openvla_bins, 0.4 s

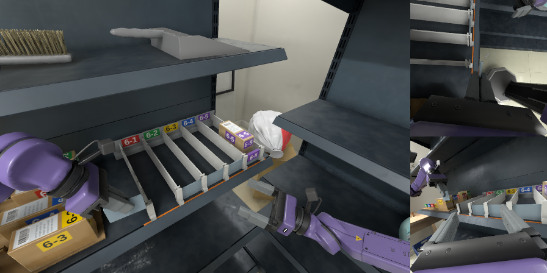R 119 167 520, -90 -35 25, 41 -52 75, 94. L -183 158 432, 48 58 66, 44 49 -75, 7. Base. Head 0 34. Camera 1399, 0 -82 -57

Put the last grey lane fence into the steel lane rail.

128 128 128 128 128 128 255 163 113 168 126 110 123 0 128 128 128 128 128
